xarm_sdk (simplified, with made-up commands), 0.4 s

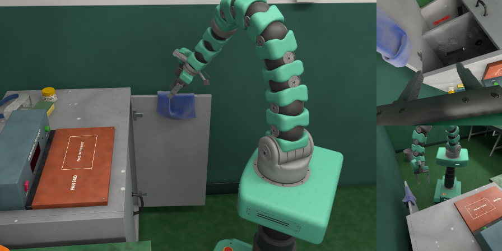R 554 -212 881, 56 20 -81, -34 94 1, 70. Camera -109 1040 1664, 35 -75 -56, -90 -43 2
arm.set_servo_cartesian([554.5, -212.1, 881.5, 179.6, 36.3, -160.6])
arm.set_gripper_position(543)

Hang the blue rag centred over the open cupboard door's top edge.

arm.set_servo_cartesian([555.7, -211.5, 881.2, 179.6, 36.3, -160.5])
